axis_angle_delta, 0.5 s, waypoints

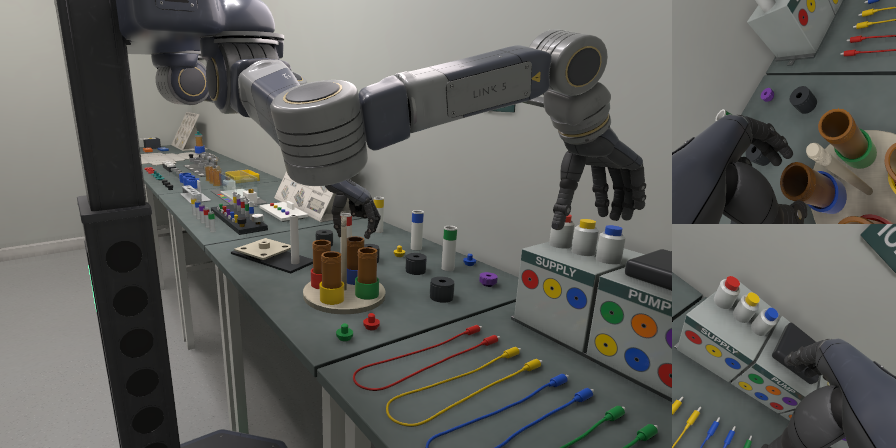R 451 -572 1063, 0 0 -100, 100 0 0, 96, tips 15 -12 123, 21 106 124, 4 106 125, -13 107 122, -28 104 102. L 375 -79 917, 2 0 -100, -79 61 -2, 46, tips 15 -16 124, 24 -77 125, 6 -78 125, -10 -41 64, -21 -39 57. Base. Camera -179 -942 1245, 48 83 -29, 86 -51 -1

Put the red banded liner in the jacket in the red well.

right position: 0.0 0.0 0.0
left position: 4.3 8.4 3.9; rotation: 0.00 0.07 1.00 5.7; gripper: 3.5; thumb: 0.1 -1.0 -0.1; index: -0.1 0.5 -0.1; middle: 0.0 0.5 -0.1; ring: 0.0 0.0 0.2; little: 0.0 -0.1 0.1
